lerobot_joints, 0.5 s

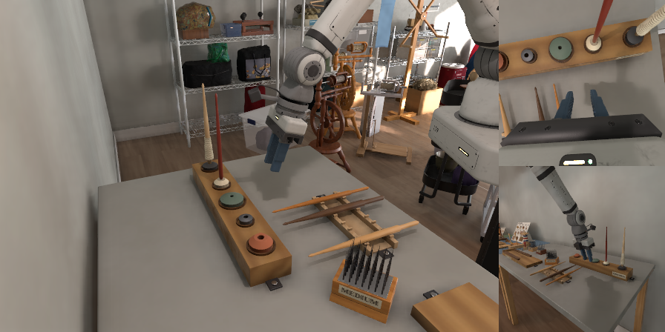R joints -19 40 101 -5 22 4, 642 195 905, 29 7 -96, 33 -94 3, 32. Torso joints 529. Camera 651 905 1258, 6 -89 -45, -100 -5 -3
{"j1.pos": -19.1, "j2.pos": 40.0, "j3.pos": 100.9, "j4.pos": -4.7, "j5.pos": 22.2, "j6.pos": 3.8, "grip.pos": 29, "t1.pos": 529.3}

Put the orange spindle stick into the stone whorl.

{"j1.pos": -21.7, "j2.pos": 44.3, "j3.pos": 92.6, "j4.pos": -2.6, "j5.pos": 48.8, "j6.pos": 2.6, "grip.pos": 29, "t1.pos": 529.3}
